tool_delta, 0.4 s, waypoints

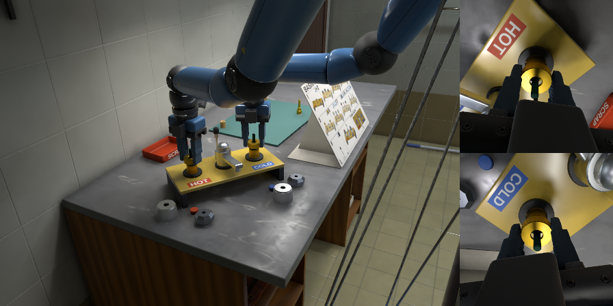R 46 490 1036, 0 100 0, -97 0 22, 38. L -136 491 956, 0 100 0, -81 0 58, 38. Base. Camera 601, -2 45 89, 100 5 0

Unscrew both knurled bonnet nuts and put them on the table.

R500500493500500581462 L500499469500500554462 B500500500
